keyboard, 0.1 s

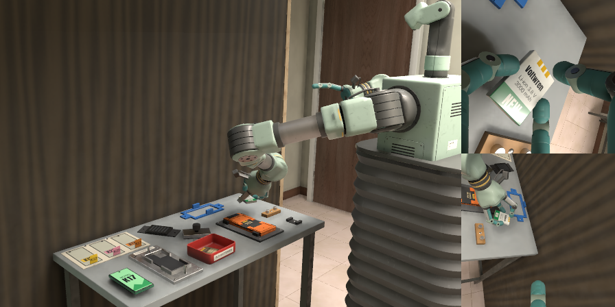R 344 258 1724, -92 32 -22, -27 -13 95, 142, tips 0 -82 147, 71 41 147, -71 41 147. L 69 580 1667, -33 65 68, -30 -76 58, 40, tips 0 24 144, 27 -12 145, -28 -12 145. Camera 648, 0 25 97, 100 -1 0

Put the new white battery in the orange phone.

L> d1 r2 s21 q2 x14
